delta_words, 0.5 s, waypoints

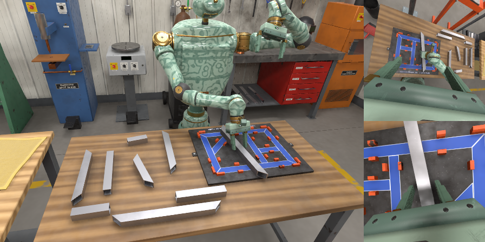R 304 694 871, 15 91 -38, -94 1 -34, 52. L 406 283 1036, -16 82 -55, -97 -24 -7, 110. Base. Camera 739, 2 54 84, 100 -3 0

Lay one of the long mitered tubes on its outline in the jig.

R up 9 close 51 L right 0 B500500500
